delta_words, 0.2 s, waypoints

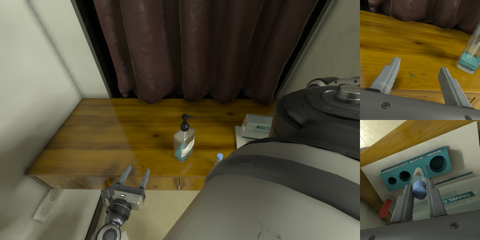R 407 450 367, 0 100 0, -95 0 31, 21. L -154 526 260, 17 17 97, 98 0 -18, 62. Base. Head -48 45. Camera 1338, 0 71 71, 100 0 0

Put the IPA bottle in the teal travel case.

R down 15 close 10 L right 0 B500500500
